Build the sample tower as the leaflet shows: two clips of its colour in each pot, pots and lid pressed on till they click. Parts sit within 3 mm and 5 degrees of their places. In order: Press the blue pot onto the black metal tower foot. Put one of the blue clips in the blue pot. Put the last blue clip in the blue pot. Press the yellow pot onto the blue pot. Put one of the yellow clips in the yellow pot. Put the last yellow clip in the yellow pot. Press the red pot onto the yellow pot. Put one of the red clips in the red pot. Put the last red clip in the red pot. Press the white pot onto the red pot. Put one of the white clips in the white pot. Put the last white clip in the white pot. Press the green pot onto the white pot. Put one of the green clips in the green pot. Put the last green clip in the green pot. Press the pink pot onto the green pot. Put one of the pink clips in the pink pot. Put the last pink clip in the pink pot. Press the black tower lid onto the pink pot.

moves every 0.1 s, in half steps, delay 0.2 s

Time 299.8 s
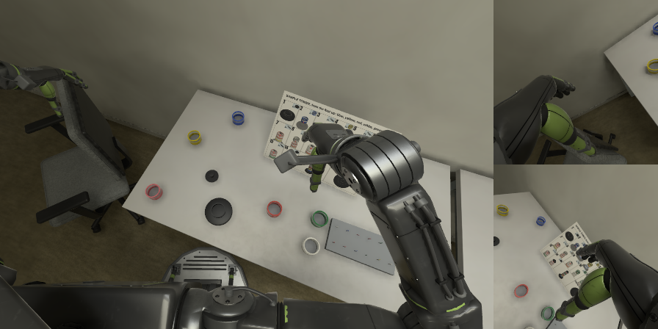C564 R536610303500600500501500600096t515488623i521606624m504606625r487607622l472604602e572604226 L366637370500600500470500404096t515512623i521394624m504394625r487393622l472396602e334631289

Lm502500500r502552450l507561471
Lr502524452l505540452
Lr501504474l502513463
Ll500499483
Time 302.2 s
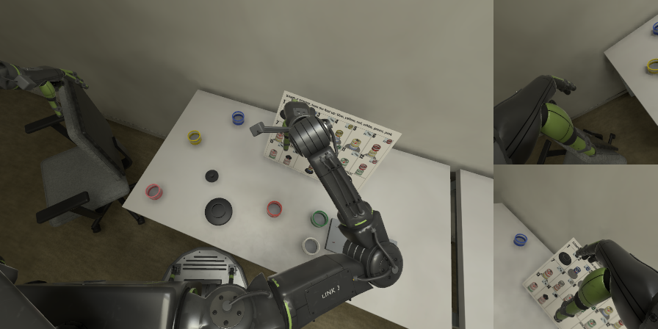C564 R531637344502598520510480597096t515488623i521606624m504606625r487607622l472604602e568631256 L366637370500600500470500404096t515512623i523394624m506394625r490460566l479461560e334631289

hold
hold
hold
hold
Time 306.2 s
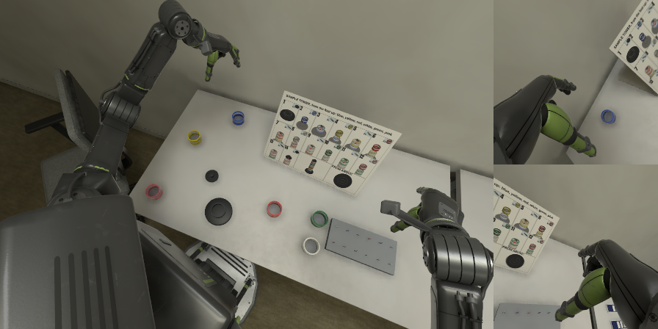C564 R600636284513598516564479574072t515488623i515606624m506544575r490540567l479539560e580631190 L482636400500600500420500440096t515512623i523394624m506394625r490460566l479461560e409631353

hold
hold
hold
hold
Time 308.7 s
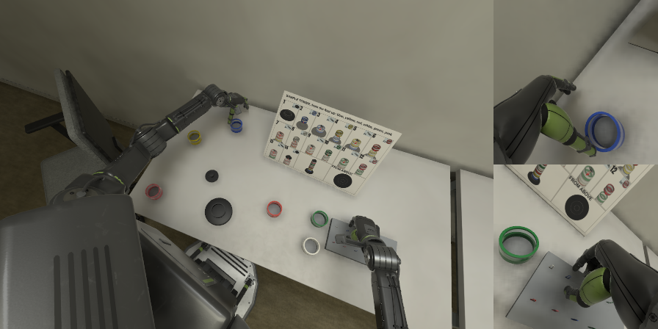C564 R596711283500600500536500593017t515524624i516569626m507543575r490540566l479539560e573650186 L492711414500600500435500424096t515512623i523394624m506394625r490460566l479461560e420659343

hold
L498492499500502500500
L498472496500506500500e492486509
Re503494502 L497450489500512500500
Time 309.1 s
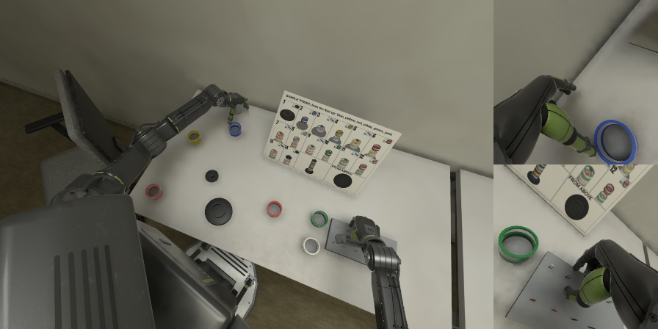C564 R597711283500600500536500593018t515524624i515570625m507543575r490540566l479539560e573650186 L492711414500600500434500425096t515512623i523394624m506394625r490460566l479461560e420659343

L492446467500518500500
L489458446500522500500
L486498439500522500500
L490534444500520500500
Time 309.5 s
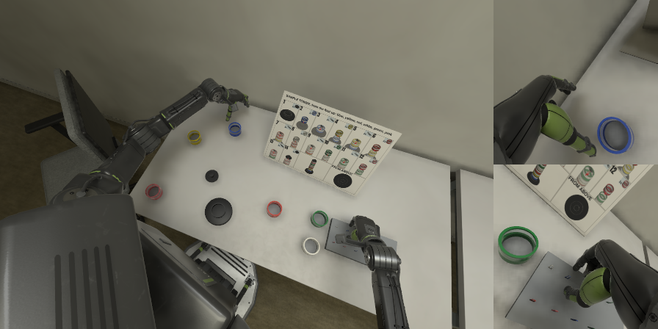C564 R597711283500600500536500593018t515524624i515570625m507543575r490540566l479539560e573648186 L491702409500600500427500432096t515512623i523394624m506394625r490460566l479461560e415657345

L494550464498516499500
L497544486498512499500
L498526496
L498508499
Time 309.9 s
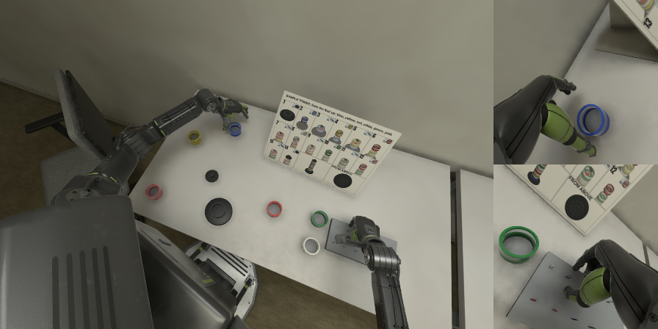C564 R596711283500600500536500593018t515524624i515570625m507543575r490540566l479539560e573649187 L489709400500600500418500442096t515512623i523394624m506394625r490460566l479461560e407661342

hold
hold
L493502489
L489508479t500495501i500508501m500506500
L492512483t500488501i500515501m500512500
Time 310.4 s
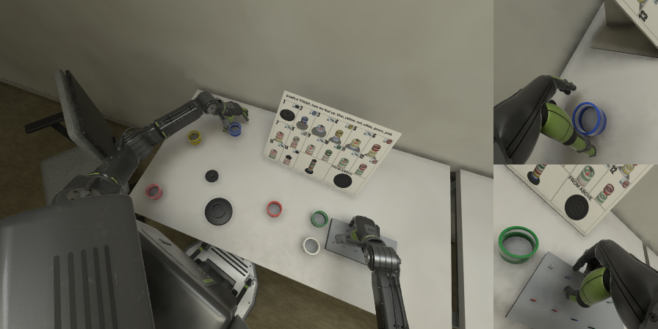C564 R597711283500600500536500593018t515524624i515570625m507543575r490540566l479539560e573649187 L489711400500600500418500443096t515512623i523394624m506394625r490460566l479461560e408662341

L495510492t500487501i501514500m500512500
L498512499t500487500i501511500m500512500
L500510500t500488500i500512500m500512500
L498506499t500487500i500513500m500512500
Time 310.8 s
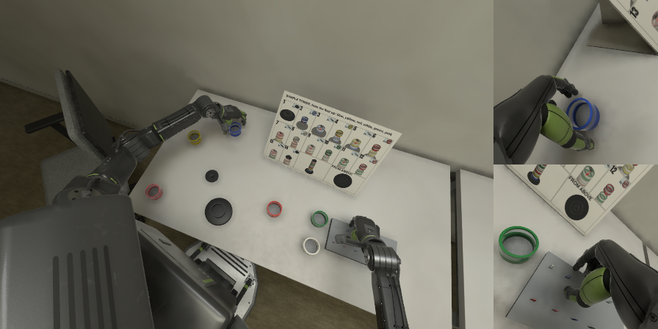C564 R596711283500600500536500593018t515524624i515570625m507543575r490540566l479539560e573649187 L488714397500600500418500443077t515500624i524410625m506406625r490460566l479461560e405663340

L497502498t500488500i500506500m500512500
L498500499t500501500i500501500m500505500
L498496499500502500500
L498470496500512500500t501485498i499508499m500506498r500499499l500500499
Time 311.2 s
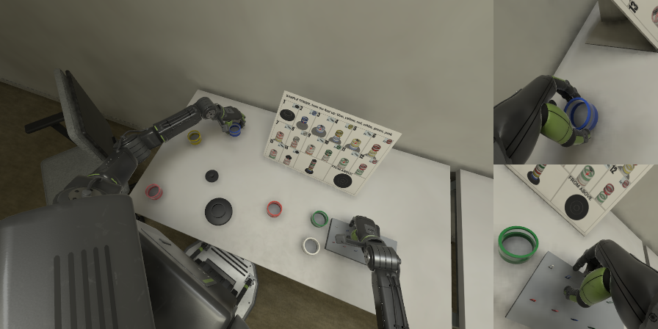C564 R597711283500600500536500593018t515524624i515570625m507543575r490540566l479539560e573649187 L488716397500600500418500443053t515488624i524420625m506420626r490460566l479461560e405664340

L497440489500520500500t502468494i499516498m500514496r500500497l500500497
L494426464500528500500t503457488i498522496m500520494l501500497
L489432437500534500500i498522495r500500497
L487456414500536500500t504457487i497524494m499522493r500500497l501499497
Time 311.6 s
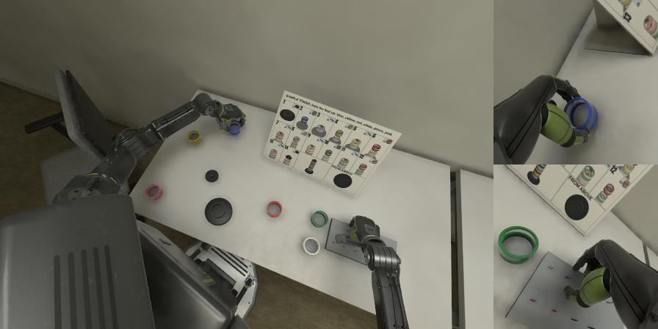C564 R597711283500600500536500593018t515524624i515570625m507543575r490540566l479539560e573649187 L488710396500600500413500450051t515487624i524421625m506422625r490460565l479461559e404662341

L485482402500536500500t504458487r500500497
L484496396499536502500t504461489i498522495m499520494r500500497l500500498
L483500393497536501500t504465492i499518497m500516496r500500497l500500498
L484502392497536501500t503470493i499516497m500514496l500500498
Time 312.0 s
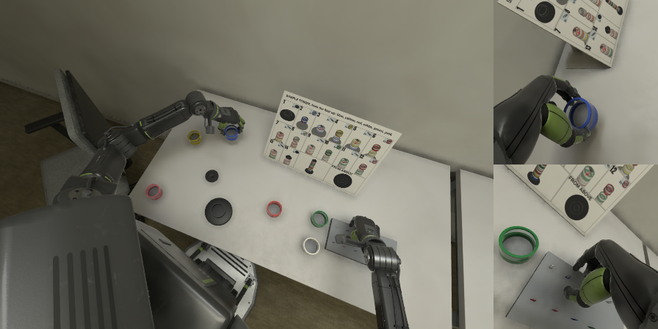C564 R596711283500600500536500593018t515524624i515570625m507543575r490540566l479539560e573649187 L485700376500600501403500477050t514487624i523422625m505423625r490460561l479460555e392659339

L485502395498536499500t502474495i498514498m500512497r500499498l500499498e467494489
L485500395498536499500t502478496i498512498m500511498
L485500395499536502500t502479497m500510498r500499499l500499499
L483502393499536502500m500511498r499499499l500499499
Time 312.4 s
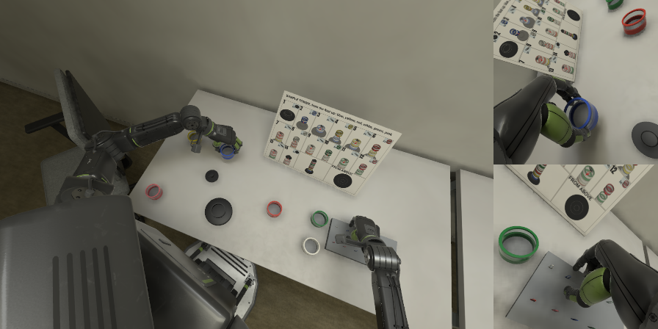C564 R597711283500600500536500593018t515524624i515570625m507543575r490540566l479539560e573649187 L482700356500600501400500501050t515487624i524422625m506422625r490460558l479460553e386659337

L484502396497534501500t502473495i499515498m500513497
L484500396497534501500t502467493i499517497m500515496r500499499l500499499
L484500396497536501500t503463491i498519496m500517495r500498499
L484500396500536500500
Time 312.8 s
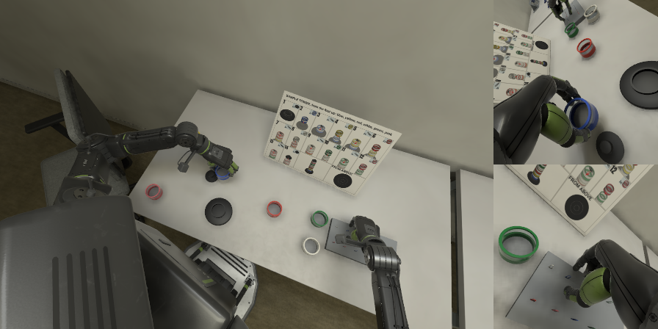C564 R596711283500600500536500593018t515524624i515570625m507543575r490540566l479539560e573649187 L479700333500600501404500528051t515488624i524422625m506423625r490459557l478459551e381659335

L485500399500534500500
L486500416498528499500t503465491m500516495
L491500438497520501500t502466492i498518496
L495498466499512502500t502468493i498517497m500514496
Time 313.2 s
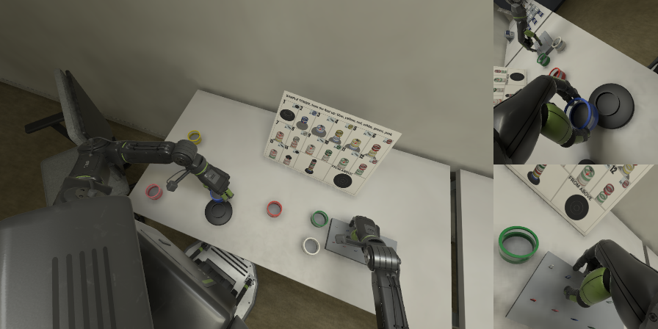C564 R597711283500600500536500593018t515524624i515570625m507543575r490540566l479539560e573649187 L475700309500600501416500554050t515488624i524423625m506423625r490457556l478458551e382662333

Lt502470494i499516497
Lt502472495i499515498m500513497
Lt502473495i499514498m500512497
Lt501474495
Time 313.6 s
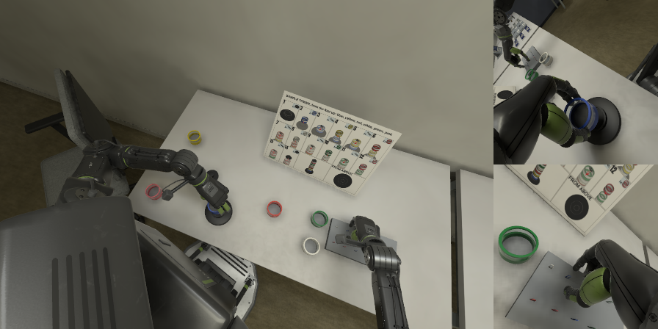C564 R597711283500600500536500593018t515524624i515570625m507543575r490540566l479539560e573649187 L474700303500600500420499560050t515488624i524423625m506423625r490457556l478458551e383663333

Lt501475496i498513498m500511497
R499500502 L499508497
R499504506 L500522493t502473495i498514497m500512497
R498508508t500505500i500494500 L500530493497500501500t502471494i498515497m500513496
R498508503 L499530497t503469493i498516497m500514496
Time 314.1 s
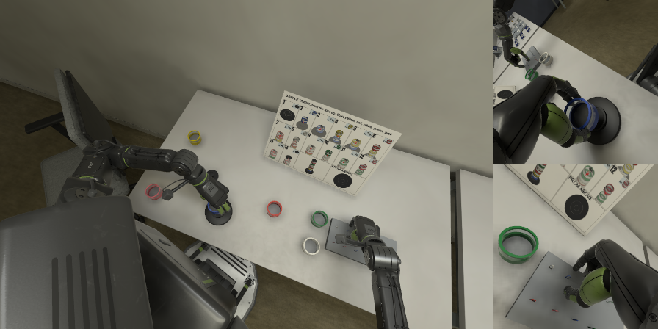C564 R597712283500600500536500593018t515524624i515570625m507543575r490540566l479539560e573649188 L474702302500600500420500560051t515488624i524422626m506423625r490457556l478458551e383664332

R497506501t500505500i501494500 L498524499t503466493i498517497m500515496
Rt499500500i500498500 L498516499t503465492
Rt500504499i501494499m500500499r500500499l500500499 L498510499t503466492
Rt500502500i500499500m499500500r499500500 L498506499t503467493
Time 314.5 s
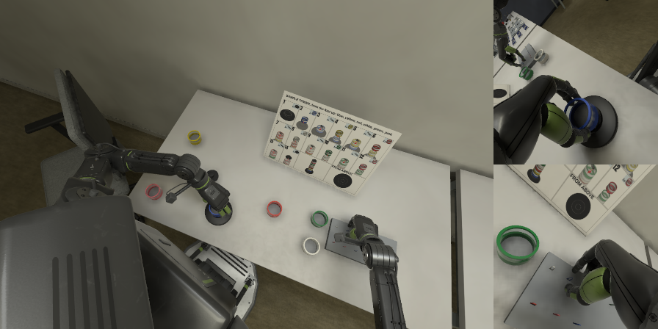C564 R597714284500600500536500593010t515528624i515564626m507543575r490540566l479539560e573651188 L474707302499600499420500560050t515488624i524423625m506423625r490457556l478458551e383665331

Rt500503499i500496499m500500499r500500499 L498506499t502468493m500514496
Rt500500501i499502500m500500501r500501500 L498508499t502469494i499516497
Rm500500501l501500501 L498508499t502470494m500513496
Rm500500501r500500501 L498510499t502470494i499514497m500512497
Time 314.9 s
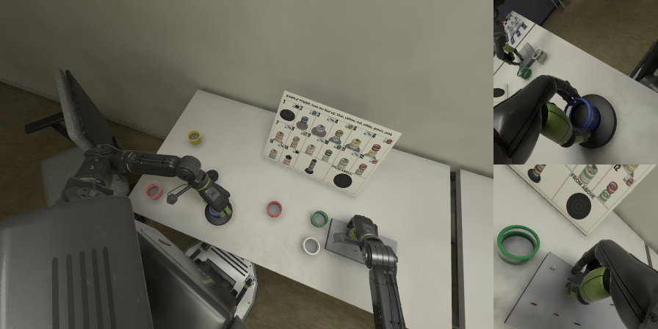C564 R596714284500600500536500593005t515531624i516560625m506543574r490540566l478539559e573651188 L475710302499600499420500560050t515488624i524423626m506423625r490457556l478458551e383666330

L498512499t502471494
Rm500500499 L498514499
Lt502468493i498515497m500512497
L497514501t503463492i498516497m500513497
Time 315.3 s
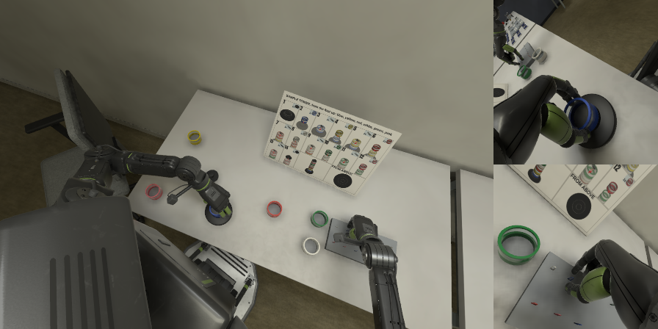C564 R596714284500600500536500593007t515531625i515562625m506544575r490540567l479539560e573651188 L475710302500600499420500560050t515489624i524424625m506424625r490457556l478458551e383666330

Lt503461491i498517497m500514497
Lm500515496
Lt503462491
Lt503463491
hold
Lt502465492i498516497m499514496
R502498501
Lt502466493i498515497m499513496
Lt502467494m500512497
Li498514498
Lt501475496i499511498m500509498
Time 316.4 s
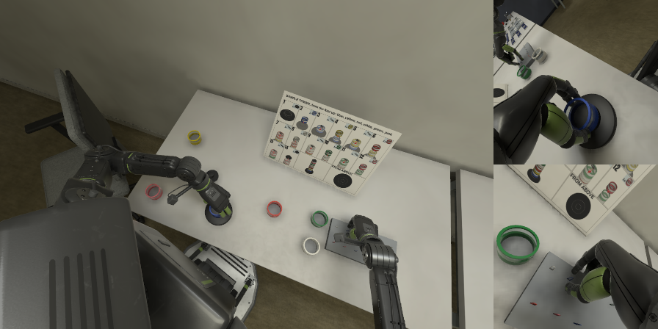C564 R597713284500600500536500593007t515530625i515562625m506544574r490540567l479539560e573651189 L475710301500600499420500560050t515489624i524424625m506424624r490457556l478458551e383666330

L496512500t500491500i500504500m500503500
Rt500507499i500496500 L496508500t500501500i500499500m500499500
L496504500t500503500i500497500m500497500
R497498501t500506500i501496500 L496496500t500504500i500495500m500495500
Rt500504500i501495500 L494474501500498500500t500514499i500482500m500482500r500502503l500502504
Rt500504500 L493452507500496500500t500517499i500478500m500477500r500502506l500501503
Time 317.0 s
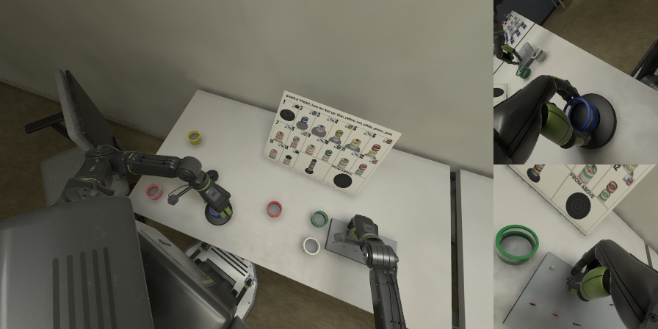C564 R597714284500600500537500593000t515537624i516559625m506544574r490540567l479539560e573651189 L475711302499600499420500560057t515493624i524421625m506421624r490457556l478458551e383666330

Rt500505500i500495500 L486446534500492500500t500512500i499484500m500483500r500500505l501502506
Rt500499500i500495500 L473450563500488500500t500501501i499497500m500496501r500500503l501500503
Rt500502499i500497500 L465470584500486500500t500504499i500494499m500493500r500500502l500500503
R497494501t501506498i501496498m500500499r500500498l500500499 L460488595501486498500i500494499m500494500r500500502l500500502
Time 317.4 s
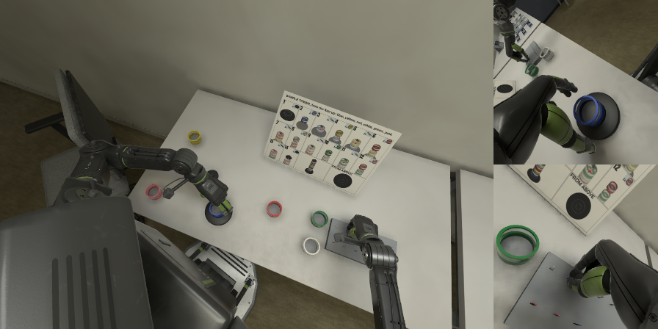C564 R597714284500600500536500593000t515539625i516554626m506544574r490540567l479539560e573651188 L473702307499600499418500557094t515509624i524399625m506400625r490458561l478460556e381662332

R498482499t501511496i502492496m500500497r500500497l500500497 L461498598501488498500r500500502
R496464500503498499500t501513496i501492496r500500497 L461500598500488500500r500500502
R478446501503490499500i501494496m500500497r500500497l501500497 L460500595500486500500l500500501
R457436504503480499500m500500497r500500497 L460498595500486500500r500501501
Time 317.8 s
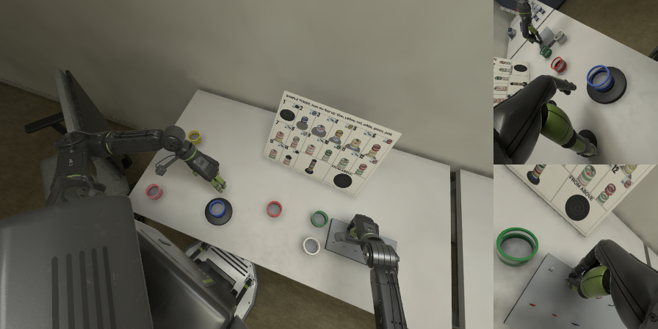C564 R597711284500600500536500593000t515539624i517550625m506544572r490540564l479539558e573650188 L465699328500600499412500548096t515512623i524394624m506394625r490459564l478460558e371651333

R431448509503476499500t502512496i502493496m500500497r500500497l501500498 L461498598503488499500r500501501
R409470514503476499500t502509497i502490496m500500497r500500497l500500498 L461500598503488499500l501501501
R399484515503474499500 L459500597502486501500
R395490515504474500500m500500497r500501497l500500498 L461498598502486501500
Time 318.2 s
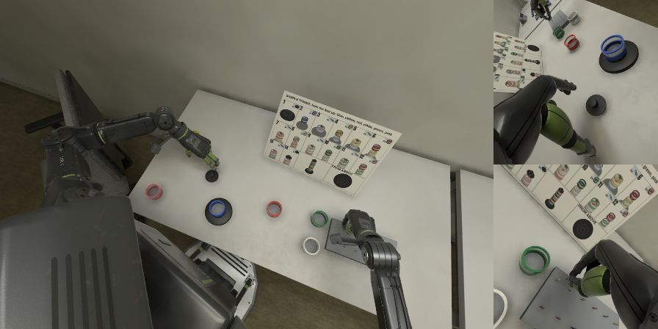C564 R585700286501600502523498597000t515543624i517554625m506544568r490540561l479539555e574646186 L456700350500600499408500539096t515512623i524394624m506394625r490460565l478460559e367645332

R397492514504474500500 L462498596501488498500
R397492514504474500500m500500497l500501498 L461502594501488498500
R396490516504474500500m500501498r499501498 L463516590502486501500
R397492514503474502500 L467534581502486501500
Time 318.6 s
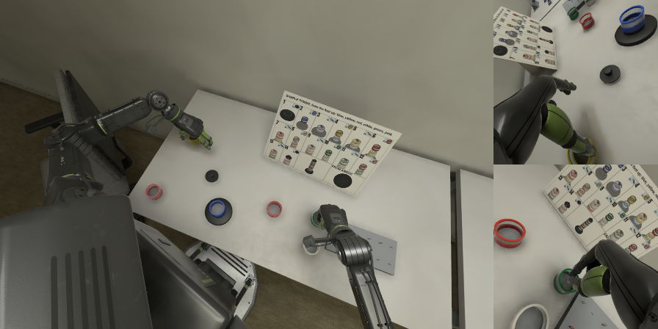C564 R560698291501600506501494600000t515542624i517553625m506544565r491541558l479540553e573650189 L447700374501600499404501529096t515512623i524394624m506394625r490460566l479461560e369646334

R397492514503474502500 L479548553502490501500
R397492514503474502500m500501499r500502499l500501499 L491550523502494501500
R397490514504474500500 L497532505502496501500
R398490513506474501500
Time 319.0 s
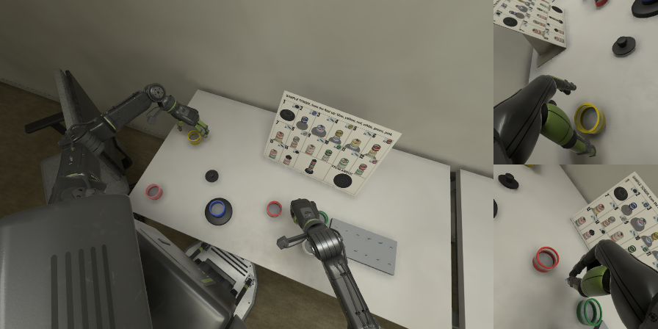C564 R537697295499600508481492598000t515542624i517553625m506545563r490542556l478541551e572658197 L442710387501600499402501521096t515512623i524394624m506394625r490460566l479461560e375651336

R400492514505474503500
R400492514503474502500 L500498496502500501500
R397490514503474502500
R397490514503474502500
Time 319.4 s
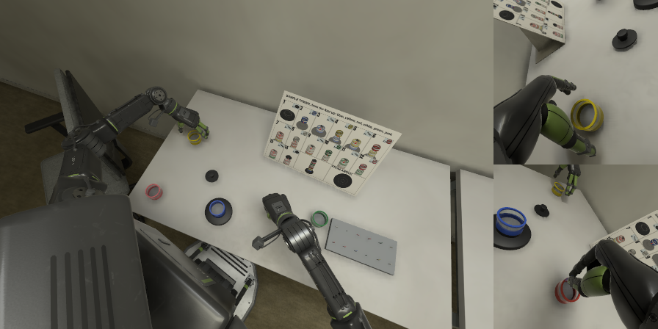C564 R515695299496599511462488592000t515542624i517553625m506546563r490543556l478541551e567666209 L442711387500600500402500520096t515512623i524394624m506394625r490460566l479461560e375651336

R400492514503474502500
R400492514505474503500
R400492514504474505500e462518573
R404490514502476504500
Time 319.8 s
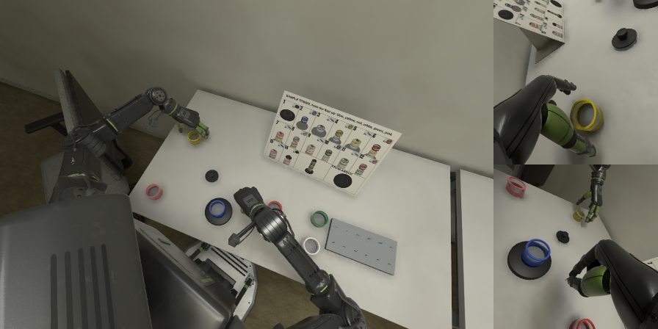C564 R492694303492599512445486582000t515542624i517553625m506546563r490543556l478541551e560673225 L442712387500600500402500520096t515512623i524394624m506394625r490460566l479461560e375651335

R421492510503480502500
R442494507503486502500
R471496501t503508497l500501500
R494498499502498501500
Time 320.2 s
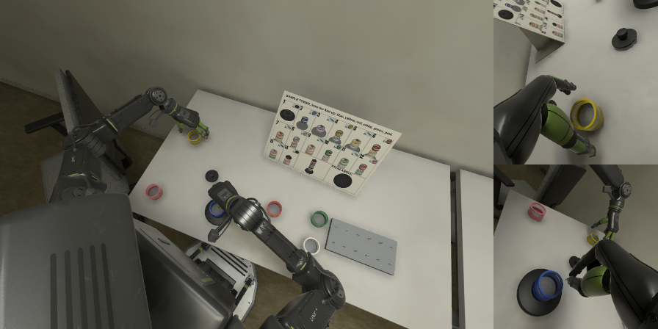C564 R474692306489599513434483573000t515542624i517553625m506546563r490543556l478541551e552676238 L442712387500600500402500520096t515512623i524394624m506394625r490460566l479461560e375651335

R502498497
R502498497
hold
hold
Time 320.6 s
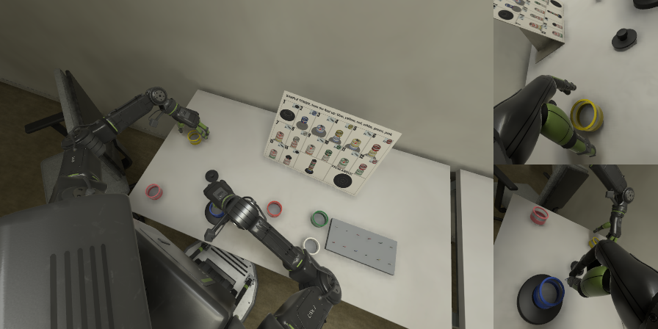C564 R474692306488598513433483572000t516542624i517553625m506546563r490543556l478542551e551676239 L442711387500600500402500520096t515512623i524394624m506394625r490460566l479461560e375651335

L501496498
R500498496
L502496497
hold
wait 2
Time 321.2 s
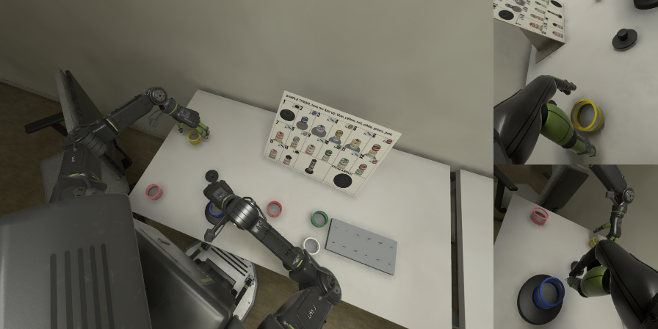C564 R474692306488598513433482572000t516542624i517553625m506546563r490543556l478542551e551676238 L443711387500600500402500520096t515512623i524394624m506394625r490460566l479461560e375651336

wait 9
R500528488
R498558480
R499568483
R501558491500500500500t502507498i501493497
R500534496t501502499i500497499
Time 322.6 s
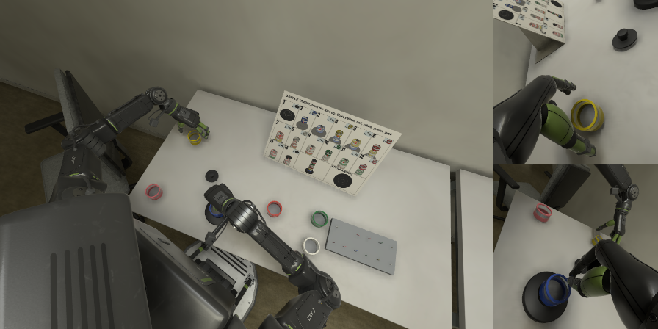C564 R473699304488598513433483572000t516542624i517553625m506546563r490543556l478542551e551678234 L443711387500600500402500520096t515512623i524394624m506394625r490460566l479461560e375651336

Rt500499500i500501500
R499496497t500497500i500503500
R499490497t500496500i500504500
R502472497500502500500
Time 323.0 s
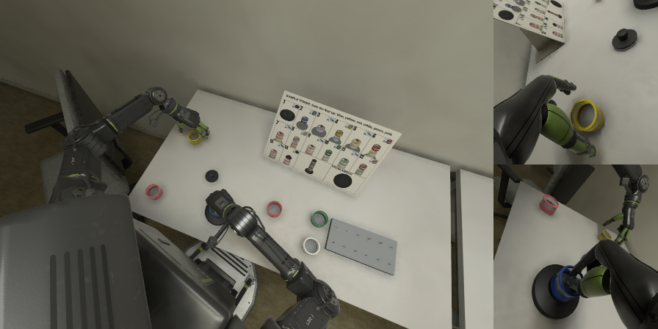C564 R473707303488599513433483572000t515541624i517554625m506546563r490543556l478542551e550681230 L442711387500600500402500520096t515512623i524394624m506394625r490460566l479461560e375651336

R509454496500506500500t500494500i499505500m500499503r500498502l500499502
R536448487498514499500t500492500i499507500r500499504l500499503
R567454478497520498500t500492500i499507500m500499507r500497504l501498505
R592474472497524498500m500500503r500499506l501499503
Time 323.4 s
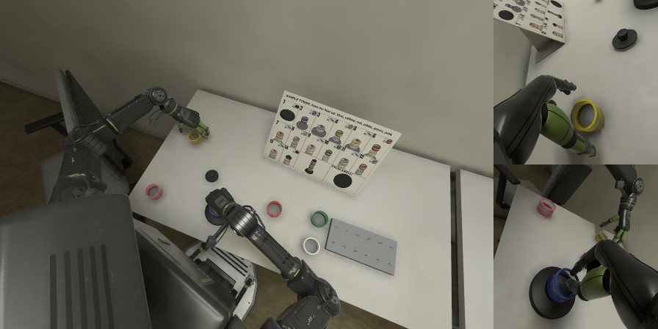C564 R474701303489598513434483573000t515536624i517558625m506545563r490543556l478542551e551680231 L443711387500600500402500520096t515512623i524394624m506394625r490460566l479461560e375651336

R604494468497526498500i499502500m500498505r500500504l501498504
R607504467497526498500m500499504r500500504
R606506469497526498500m500499504l501499503
R606506469495524497500r500500502l500500502
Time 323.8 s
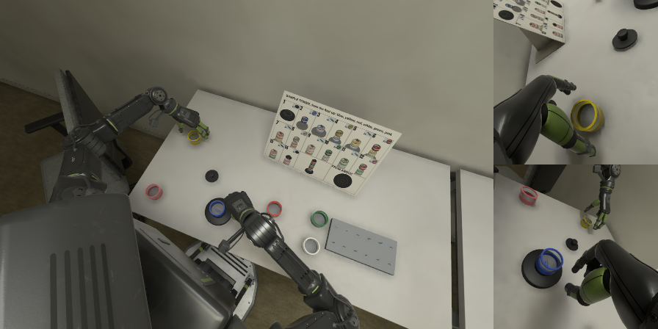C564 R495696297493599512450486585010t515529624i515565625m507543570r490541563l479539557e563672215 L443711387500600500402500520096t515512623i524394624m506394625r490460566l479461560e375651336

R607506467495524497500m500501502
R606504469497526498500r500500501
R606504469497526498500
R608506470497526498500
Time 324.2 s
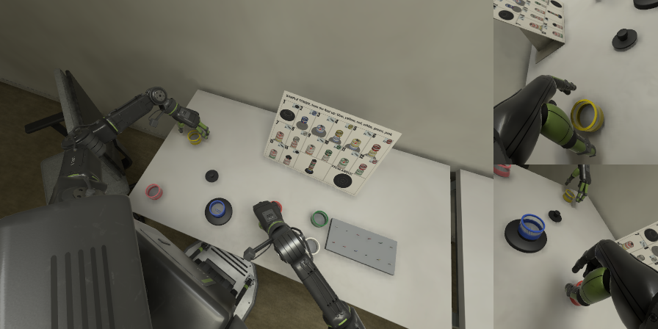C564 R519697290496599510467489594011t515528624i515565625m507543574r490541566l478539559e570660196 L442711387500600500402500520096t515512623i524394624m506394625r490460566l479461560e375651336

R609506468496526500500
R607504467496526500500
R606504469496526500500
R605506471496524500500
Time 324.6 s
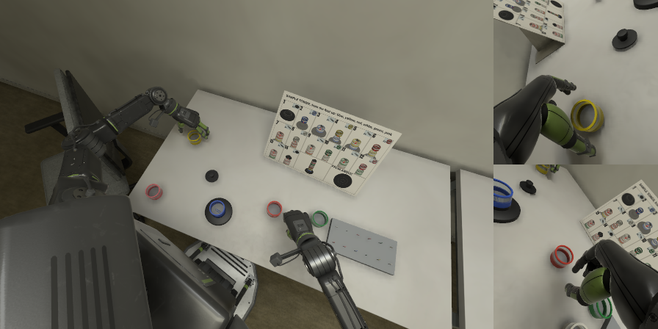C564 R540698284498600508484492598011t515528624i515565625m507544574r490540566l478539560e572650185 L443711387500600500402500520096t515512623i524394624m506394625r490460566l479461560e375651336

R608506470497524498500
R606504469497526498500
R609504468496526500500
R609504468497526501500
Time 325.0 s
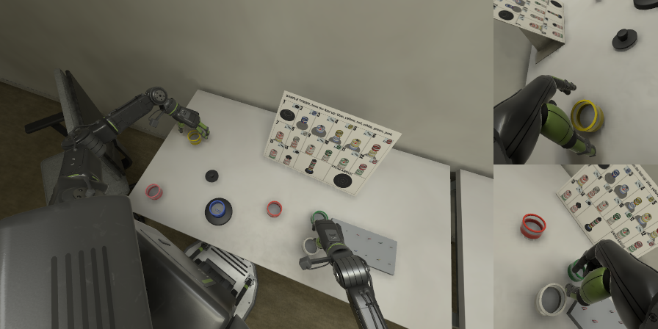C564 R566700276500600505505495600011t515528624i515565625m507544574r490540566l478539560e573636175 L443711387500600500402500520096t515512623i524394624m506394625r490460566l479461560e375651336

R605508471497526501500
R598524471496526500500
R588538475496524500500
R555550482496518500500
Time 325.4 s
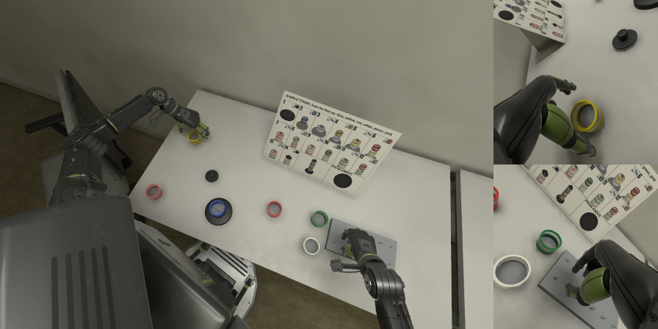C564 R587701270500600503522498597011t515528624i515565625m507544574r490540566l478539560e573632173 L443711387500600500402500520096t515512623i524394624m506394625r490460566l479461560e375651336

R522550490498512499500
R504532498
R498508499
hold
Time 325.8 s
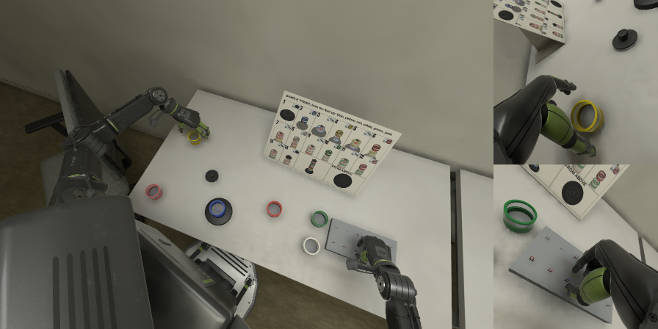C564 R601713266499600500537500593011t515528624i515565625m507544574r490540566l478539560e572638175 L443711387500600500402500520096t515512623i524394624m506394625r490460566l479461560e375651336

hold
hold
hold
hold
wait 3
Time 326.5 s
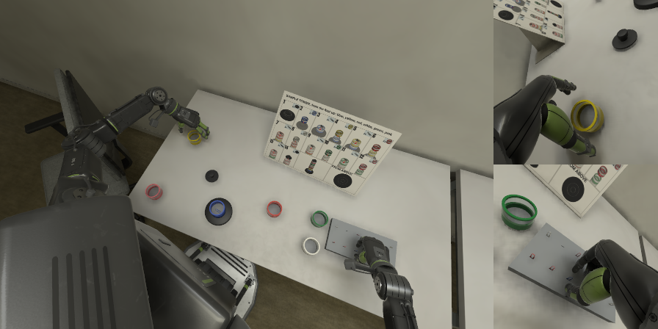C564 R600713266500600500536500593011t515528624i515565625m507544574r490540566l478539560e572638175 L443711387500600500402500520096t515512623i524394624m506394625r490460566l479461560e375651336

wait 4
R500502500
R500504500t500504500i500496500
hold
R499500497i501496500
Rt500503500i501496500
Ri500496500
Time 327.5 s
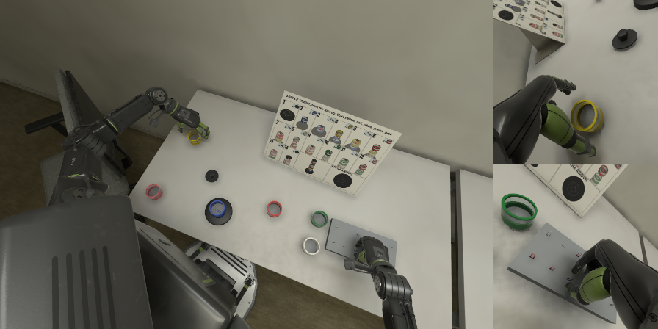C564 R601714267500600500536500593006t515532624i515562625m507544574r490540566l478539560e572638176 L443711387500600500402500520096t515512623i524394624m506394625r490460566l479461560e375651336

Rt500503500i500496500
Rt499503500i500496500
Rt500503500i501495500
Rt500503500i501495500
